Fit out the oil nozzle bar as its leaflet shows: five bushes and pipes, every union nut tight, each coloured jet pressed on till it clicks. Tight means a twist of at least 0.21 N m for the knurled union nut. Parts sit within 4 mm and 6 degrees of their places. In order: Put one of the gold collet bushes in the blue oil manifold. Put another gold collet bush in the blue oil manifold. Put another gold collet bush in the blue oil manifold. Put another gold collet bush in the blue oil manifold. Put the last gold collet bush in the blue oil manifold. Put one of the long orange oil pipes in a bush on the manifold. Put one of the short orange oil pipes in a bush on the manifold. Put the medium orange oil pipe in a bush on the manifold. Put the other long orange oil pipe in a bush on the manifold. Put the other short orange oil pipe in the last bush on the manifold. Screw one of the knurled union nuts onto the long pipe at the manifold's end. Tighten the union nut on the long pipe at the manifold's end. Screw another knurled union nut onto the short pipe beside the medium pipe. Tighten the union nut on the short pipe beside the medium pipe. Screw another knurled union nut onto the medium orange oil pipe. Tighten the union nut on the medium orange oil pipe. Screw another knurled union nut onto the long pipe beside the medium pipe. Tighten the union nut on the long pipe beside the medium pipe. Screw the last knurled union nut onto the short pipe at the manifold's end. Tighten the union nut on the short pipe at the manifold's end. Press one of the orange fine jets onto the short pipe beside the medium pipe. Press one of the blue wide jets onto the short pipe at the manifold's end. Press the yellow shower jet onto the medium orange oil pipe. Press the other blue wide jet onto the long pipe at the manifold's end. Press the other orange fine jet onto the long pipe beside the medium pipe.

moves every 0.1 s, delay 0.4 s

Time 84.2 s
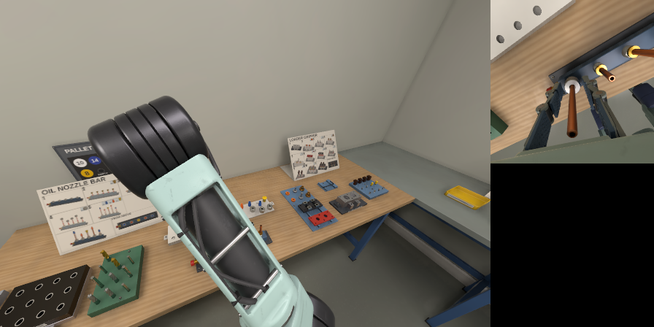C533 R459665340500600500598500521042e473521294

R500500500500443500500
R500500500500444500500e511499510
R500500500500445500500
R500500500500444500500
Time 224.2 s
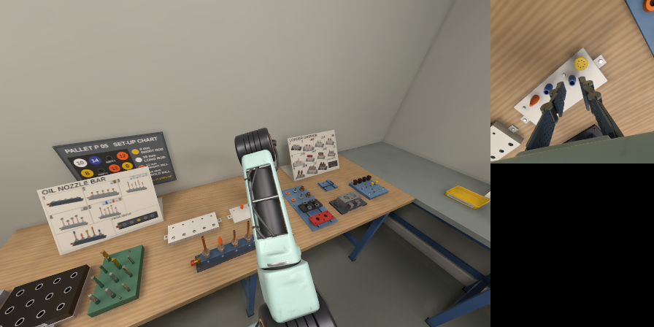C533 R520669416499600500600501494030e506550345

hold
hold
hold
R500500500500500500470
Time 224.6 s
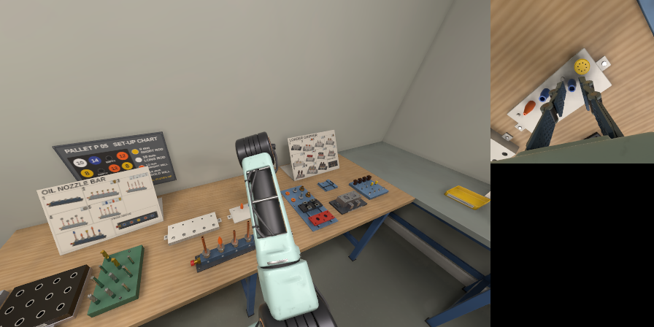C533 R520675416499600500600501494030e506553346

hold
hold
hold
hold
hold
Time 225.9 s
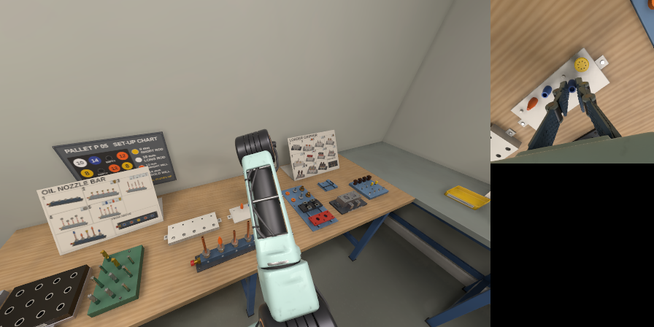C533 R520669415499600500600501494017e506549344

R496480450
R496482449
R496485449e499473461
R496487448e500476461
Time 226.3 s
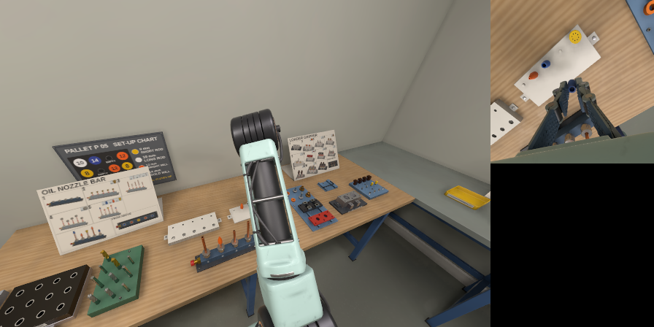C533 R519656400499600501600501494017e504533331

R497493455
R500501467
R501504481
R500503492
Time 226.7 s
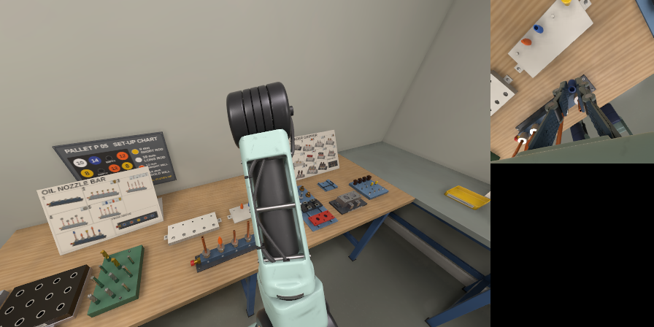C533 R517648378499600501600501494017e504519314

hold
hold
hold
R500502500
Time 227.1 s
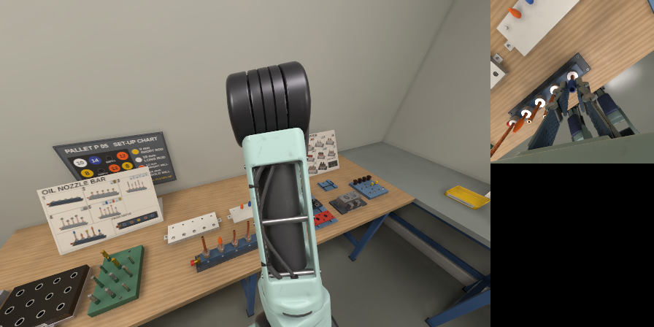C533 R516647364500600501600501494017e506513304

R500505500
R500506500
R500506500
R501507500
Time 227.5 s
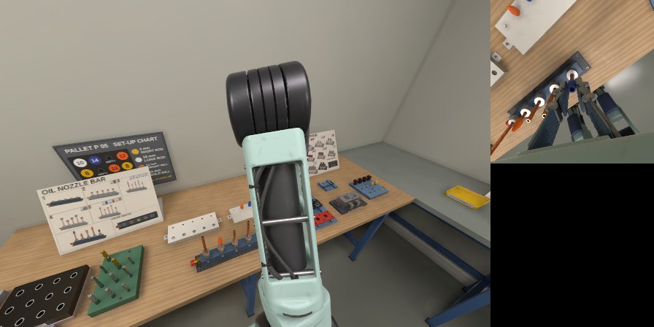C533 R516648363500600500600500494017e506513304

R501508500
R500510500
R500511500
hold
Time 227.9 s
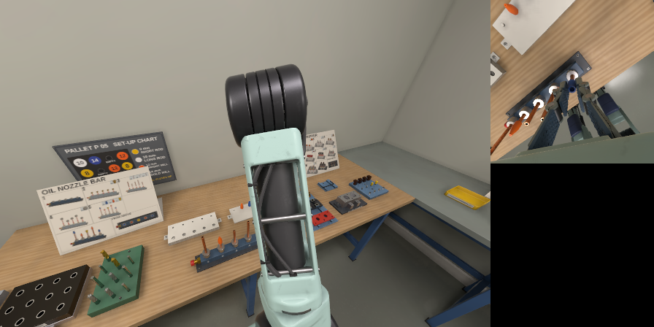C533 R516650363500600500600500495017e505514306

hold
R500503499
R500501499
hold
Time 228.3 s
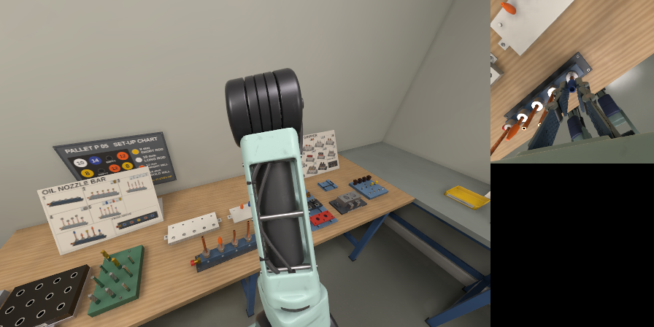C533 R516653364500600500600500494017e505515308

hold
R500501500500500500522
hold
hold
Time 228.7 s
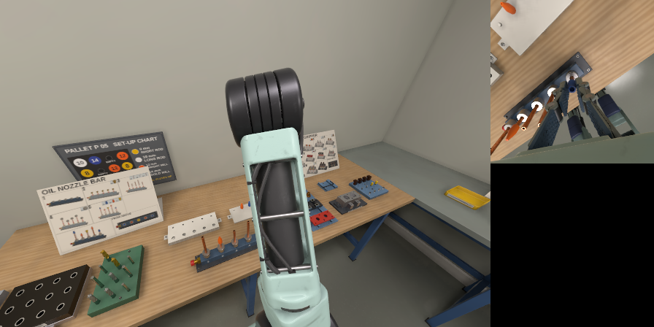C533 R516652363500600500600500494017e505515308

hold
R500498500
R500489500
R500481502
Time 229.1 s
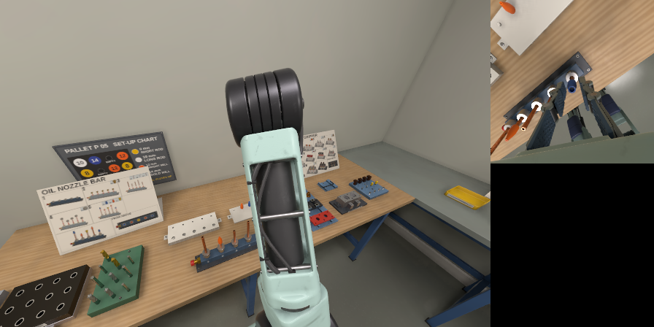C533 R516653363500600500600500494036e505515308

R500484509500499500500
R502492519500498500500
R504501533500496500500
R507507543500495500500
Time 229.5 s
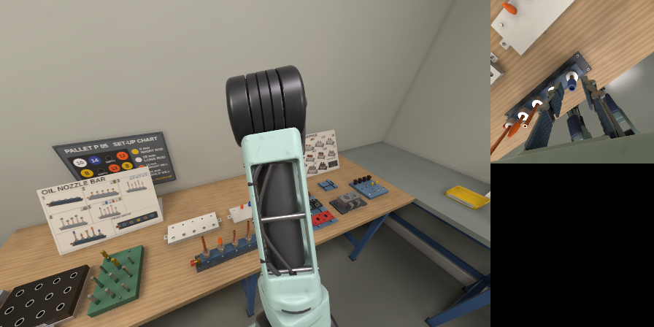C533 R516650363499600500600501495039e505514306

R509511548500494500500
R510513548500494500500
R511514548501494500500
R510515548501494500500
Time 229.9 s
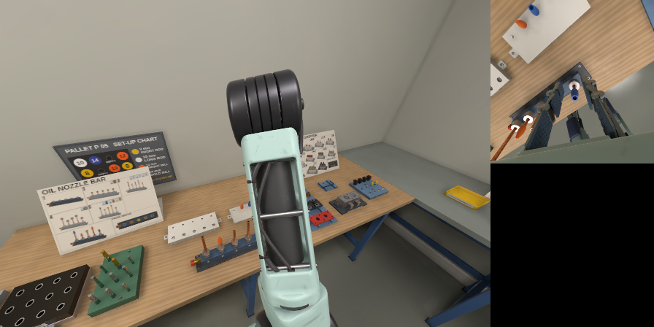C533 R518647374500600500600500499039e505516309

R510515547501494500500
R510516547501495500500
R510517546501495500500
R508518544502494500500
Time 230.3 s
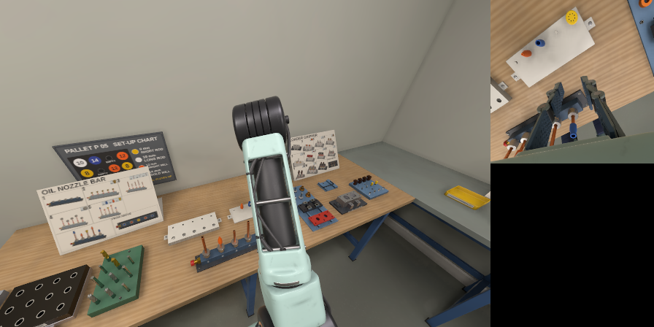C533 R522653394500600499600501508039e506527326

R506518536502495500500
R504515526501497500500
R502508514501498500500
hold
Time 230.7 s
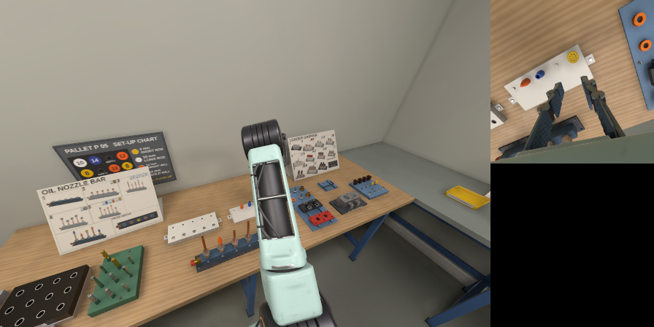C533 R526660415500600499599501516039e510543340

hold
R499500500
hold
hold
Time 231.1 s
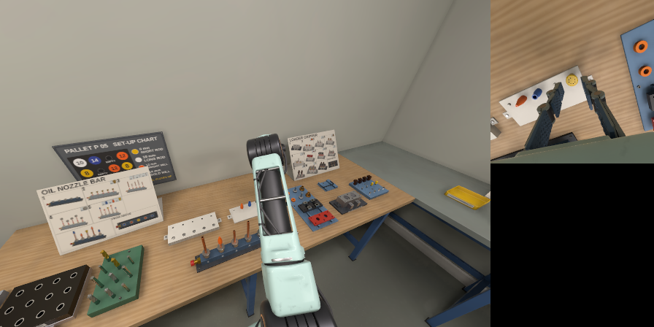C533 R528665424500600499598501520039e513555348

R500509500
R500518500
R500519500
R500513500
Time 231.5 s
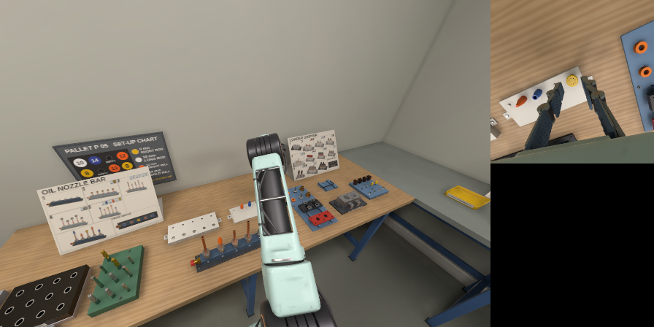C533 R528665424500600500598500520039e513554348

R500506500
hold
hold
R500500500
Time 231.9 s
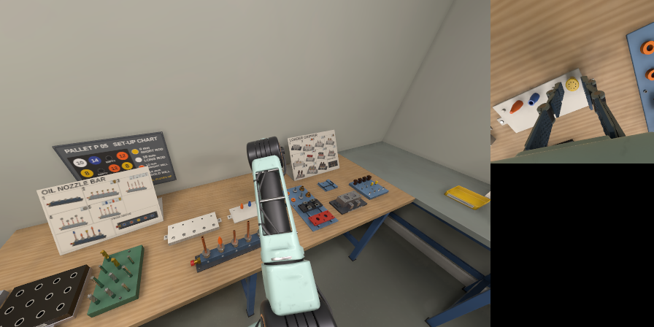C533 R528671424500600500598500520039e513557349

R500500500500500500461
hold
hold
hold
hold
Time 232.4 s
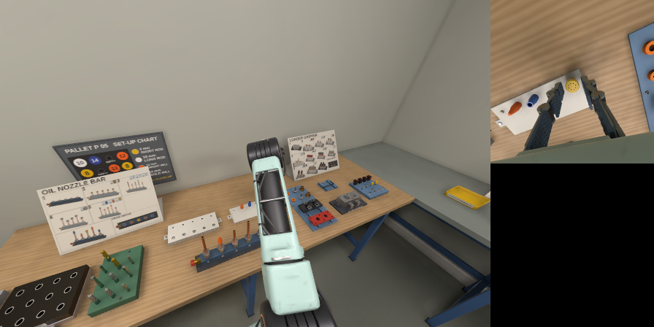C533 R528672424500600500598500520037e513558350

hold
R499499500
R499491500
R499481499
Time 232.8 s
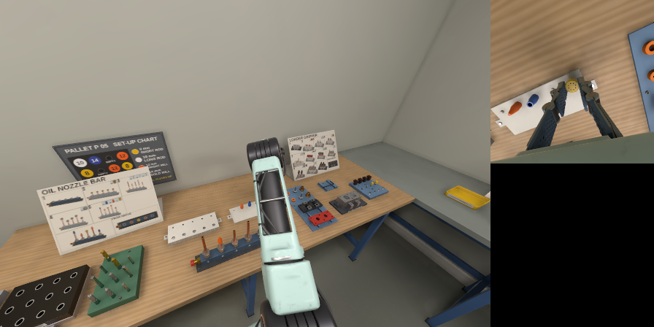C533 R528672424500600500598500520025e513558350

R495474492e493479489
R489472483e488472484
R482472474
R477473466
R475476462
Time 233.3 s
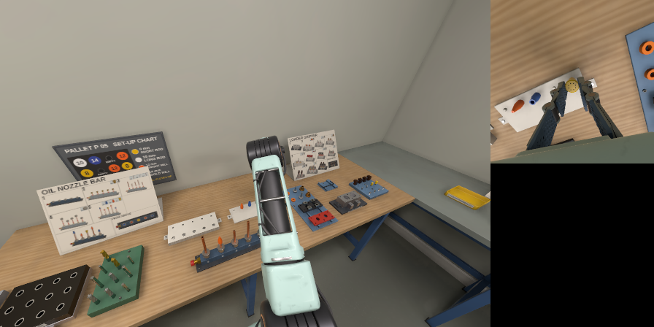C533 R527668424500600500598500520025e513556348

R474479460
R474481459
R474481459
R474482459
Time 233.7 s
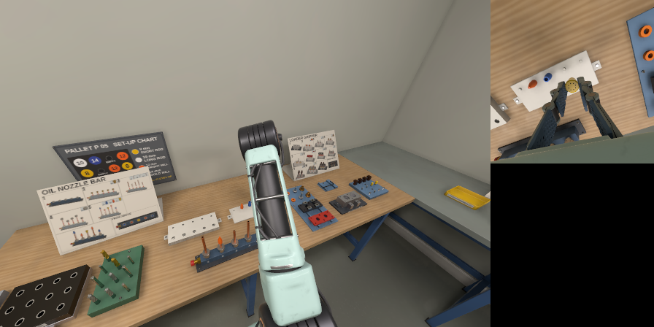C533 R520657414499600501598500520025e507541339

R474483458
R475485458
R476486458
R476486457
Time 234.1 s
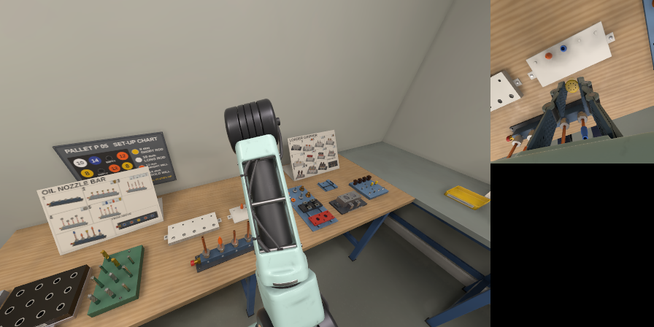C533 R509648396500600501598500521025e502527324

R477487456
R478490455
R482493456
R489498465
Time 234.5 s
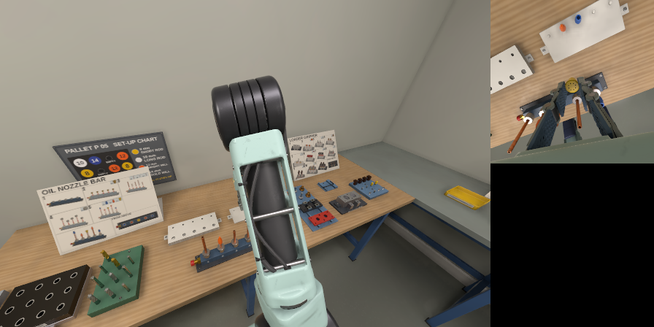C533 R498641378500600501598500520025e500516308

R496503476
R499504488
R499501496
hold
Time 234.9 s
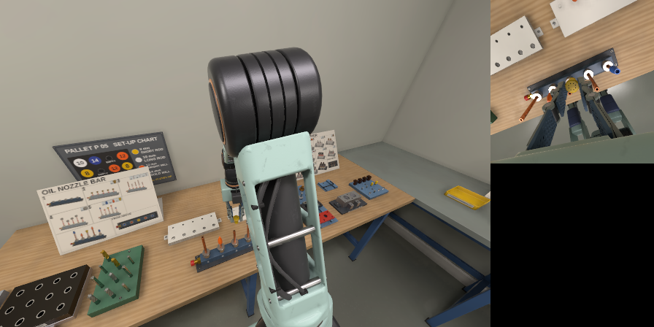C533 R489636358500600501598500521025e503509292

hold
R500503501
R500505501
R500506501
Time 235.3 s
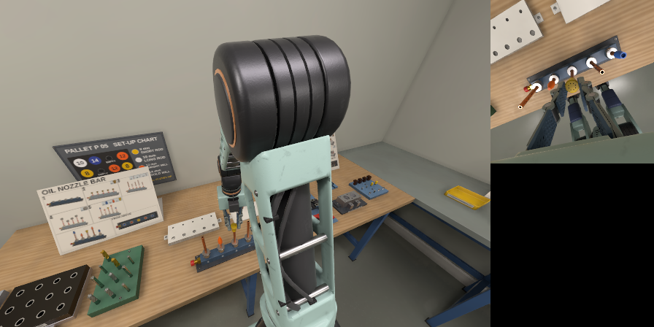C533 R487637351500600500598500521025e505508289

R500506500
R500507500
R500508500
R500510500
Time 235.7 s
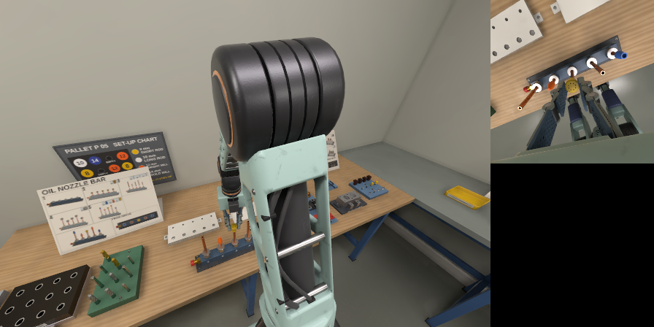C533 R487638352500600500598500521025e504508290

R500511499
R500510499500500500500
hold
R501504499
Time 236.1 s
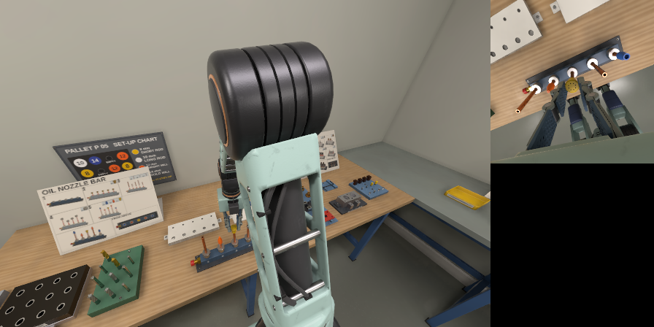C533 R487641352500600500598500521025e503509292

R501502499
R500501500
R500501500
hold
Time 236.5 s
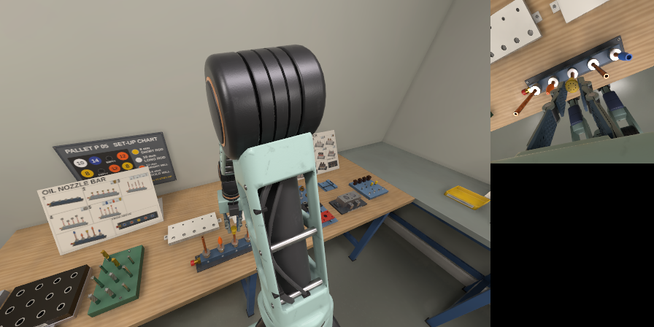C533 R487642352500600500598500521025e502509293

hold
R500501500500500500514
hold
R500501500
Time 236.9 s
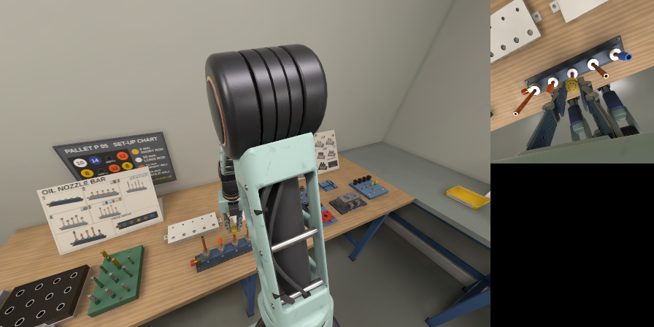C533 R487642352500600500598500521025e502509292

hold
R500496501
R499488502500501500500
R499483512500502500500
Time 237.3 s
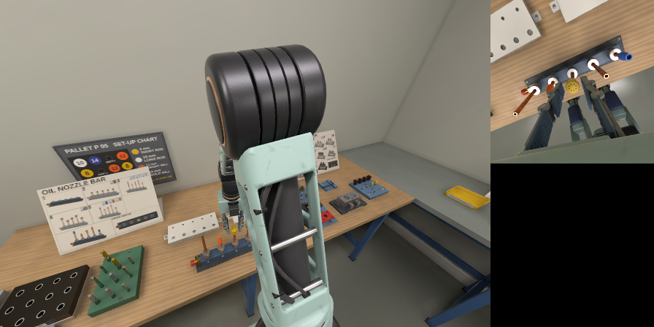C533 R487643352500600500598500521039e502509292

R500485526500505500500
R503495539500507500500
R507504548500508500500e482516532
R512512549500509500500
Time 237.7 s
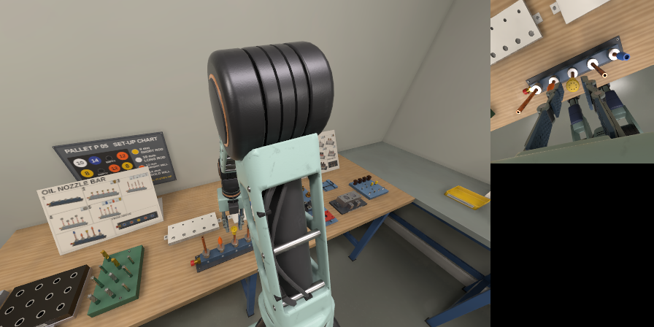C533 R487639353500600500598500520039e503509291

R514517549500509500500
R516521547501509500500
R516523546501509500500
R517524545501509500500
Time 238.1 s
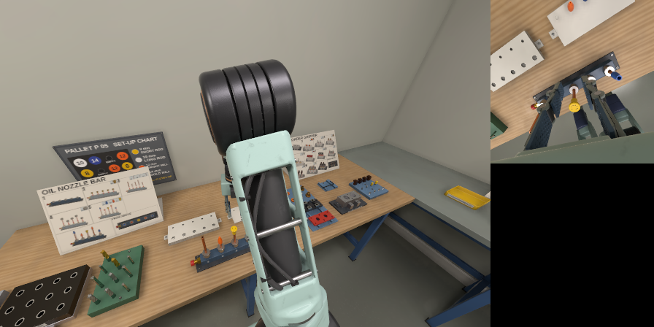C533 R489638370500600500600500509039e499512299

R517526544501509500500
R516527542502509500500
R516529542502509500500
R513528537501508500500
